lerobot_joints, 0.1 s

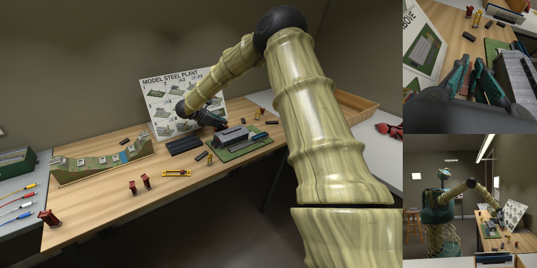R joints 123 19 21 91 90 84 144, 818 -426 39, -1 -84 -54, -100 1 0, 14. Torso joints 531. Base. Head -22 38. Camera 131 -33 573, 73 -30 -61, -38 -93 0
{"j1.pos": 122.7, "j2.pos": 19.2, "j3.pos": 20.5, "j4.pos": 90.7, "j5.pos": 90.1, "j6.pos": 83.7, "j7.pos": 143.5, "grip.pos": 12, "t1.pos": 531.4, "forward.pos": 0.0, "left.pos": 0.0, "turn_left.pos": 0.0, "pan.pos": -22.0, "tilt.pos": 37.6}

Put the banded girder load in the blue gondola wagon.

{"j1.pos": 123.6, "j2.pos": 19.4, "j3.pos": 20.6, "j4.pos": 91.1, "j5.pos": 90.3, "j6.pos": 84.0, "j7.pos": 143.1, "grip.pos": 7, "t1.pos": 531.5, "forward.pos": 0.0, "left.pos": 0.0, "turn_left.pos": 0.0, "pan.pos": -22.0, "tilt.pos": 37.6}
